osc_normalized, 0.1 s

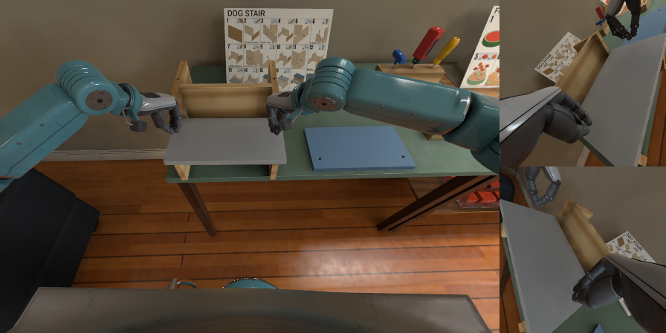R 530 -63 967, 2 1 -100, 86 51 3, 0, tips 15 39 125, 21 51 126, 4 51 125. L 522 216 968, 3 -1 -100, -89 45 -3, 0, tips 10 -43 122, 22 -51 124, 2 -51 127. Base. Camera 132 1 1371, 56 1 -83, 2 -100 0

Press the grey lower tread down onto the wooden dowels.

[0.071, 0.001, -0.026, -0.011, 0.011, -0.015, 1.00, 0.013, 0.088, -0.049, -0.006, -0.079, -0.037, 0.000, -0.037, -0.019, 0.074, 0.008, -0.028, 0.000, 0.000, 0.000, 1.00, -0.001, -0.007, 0.004, 0.000, 0.000, 0.000, 0.000, 0.000, 0.000, 0.000, 0.000, 0.000]
